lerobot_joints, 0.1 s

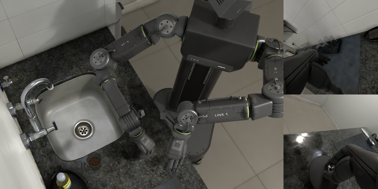R joints 43 50 -54 104 -103 62 152, 481 -161 936, -2 -5 -100, 36 93 -5, 7, tips 13 27 104, 17 47 106, 3 46 105, -10 40 103, -23 41 92. L joints 117 5 -109 85 81 -69 83, 566 -66 1166, 0 0 -100, -100 0 0, 81, tips 13 10 103, 18 -89 104, 3 -90 105, -11 -90 102, -24 -88 86. Torso joints 805. Camera 981 -134 2400, -45 -7 -89, -27 96 6
{"right_j1.pos": 42.7, "right_j2.pos": 50.0, "right_j3.pos": -54.4, "right_j4.pos": 103.9, "right_j5.pos": -103.1, "right_j6.pos": 62.2, "right_j7.pos": 151.8, "right_grip.pos": 9, "right_thumb_x.pos": 12.8, "right_thumb_y.pos": 26.5, "right_thumb_z.pos": 103.9, "right_index_x.pos": 17.5, "right_index_y.pos": 46.8, "right_index_z.pos": 106.4, "right_middle_x.pos": 3.2, "right_middle_y.pos": 46.0, "right_middle_z.pos": 105.1, "right_ring_x.pos": -10.5, "right_ring_y.pos": 39.8, "right_ring_z.pos": 102.6, "right_little_x.pos": -23.3, "right_little_y.pos": 40.9, "right_little_z.pos": 91.9, "left_j1.pos": 116.5, "left_j2.pos": 5.4, "left_j3.pos": -109.4, "left_j4.pos": 84.9, "left_j5.pos": 80.7, "left_j6.pos": -69.1, "left_j7.pos": 83.0, "left_grip.pos": 100, "left_thumb_x.pos": 12.7, "left_thumb_y.pos": 10.3, "left_thumb_z.pos": 103.3, "left_index_x.pos": 17.7, "left_index_y.pos": -89.0, "left_index_z.pos": 104.2, "left_middle_x.pos": 3.3, "left_middle_y.pos": -89.5, "left_middle_z.pos": 105.2, "left_ring_x.pos": -10.5, "left_ring_y.pos": -90.1, "left_ring_z.pos": 102.1, "left_little_x.pos": -23.6, "left_little_y.pos": -87.9, "left_little_z.pos": 85.7, "t1.pos": 805.0}

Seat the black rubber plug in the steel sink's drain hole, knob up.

{"right_j1.pos": 39.0, "right_j2.pos": 58.5, "right_j3.pos": -51.3, "right_j4.pos": 107.1, "right_j5.pos": -99.8, "right_j6.pos": 59.5, "right_j7.pos": 152.2, "right_grip.pos": 0, "right_thumb_x.pos": 15.0, "right_thumb_y.pos": 40.5, "right_thumb_z.pos": 99.3, "right_index_x.pos": 17.3, "right_index_y.pos": 35.8, "right_index_z.pos": 102.5, "right_middle_x.pos": 3.6, "right_middle_y.pos": 41.6, "right_middle_z.pos": 103.1, "right_ring_x.pos": -10.5, "right_ring_y.pos": 39.7, "right_ring_z.pos": 102.6, "right_little_x.pos": -23.3, "right_little_y.pos": 40.9, "right_little_z.pos": 91.9, "left_j1.pos": 116.5, "left_j2.pos": 5.4, "left_j3.pos": -109.4, "left_j4.pos": 84.9, "left_j5.pos": 80.7, "left_j6.pos": -69.1, "left_j7.pos": 83.0, "left_grip.pos": 100, "left_thumb_x.pos": 12.7, "left_thumb_y.pos": 10.3, "left_thumb_z.pos": 103.3, "left_index_x.pos": 17.7, "left_index_y.pos": -89.0, "left_index_z.pos": 104.2, "left_middle_x.pos": 3.3, "left_middle_y.pos": -89.5, "left_middle_z.pos": 105.2, "left_ring_x.pos": -10.5, "left_ring_y.pos": -90.1, "left_ring_z.pos": 102.1, "left_little_x.pos": -23.6, "left_little_y.pos": -87.9, "left_little_z.pos": 85.7, "t1.pos": 805.0}
